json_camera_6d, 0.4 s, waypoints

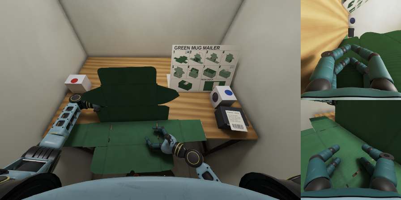R 9 185 577, -77 -24 59, 57 -67 47, 50, tips 19 -33 131, 19 33 131, -19 32 131, -19 -35 131. L -175 28 615, 99 7 7, 10 -58 -81, 0, tips 19 7 130, 19 -6 130, -19 -9 130, -19 4 130. Base. Head 0 54. Camera 1386, 0 -58 -81
{"right": {"position": [0.009, 0.185, 0.577], "rotation": [-0.285, -0.703, -0.652, 0.572, -0.670, 0.473], "gripper": 0.050, "thumb": [0.019, -0.033, 0.131], "index": [0.019, 0.033, 0.131], "middle": [-0.019, 0.032, 0.131], "ring": [-0.019, -0.035, 0.131]}, "left": {"position": [-0.175, 0.028, 0.615], "rotation": [0.018, -0.811, 0.584, 0.099, -0.580, -0.809], "gripper": 0.000, "thumb": [0.019, 0.007, 0.130], "index": [0.019, -0.006, 0.130], "middle": [-0.019, -0.009, 0.130], "ring": [-0.019, 0.004, 0.130]}, "base": [0.000, 0.000, 0.000], "head": [-0.001, 0.948]}

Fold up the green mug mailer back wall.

{"right": {"position": [0.010, 0.188, 0.585], "rotation": [-0.291, -0.711, -0.640, 0.575, -0.665, 0.476], "gripper": 0.050, "thumb": [0.019, -0.033, 0.132], "index": [0.019, 0.033, 0.131], "middle": [-0.019, 0.041, 0.131], "ring": [-0.019, -0.029, 0.130]}, "left": {"position": [-0.174, 0.063, 0.557], "rotation": [0.083, -0.810, 0.580, 0.082, -0.574, -0.815], "gripper": 0.000, "thumb": [0.019, 0.005, 0.129], "index": [0.019, -0.003, 0.129], "middle": [-0.019, -0.006, 0.129], "ring": [-0.019, 0.002, 0.129]}, "base": [0.000, 0.000, 0.000], "head": [0.002, 0.947]}
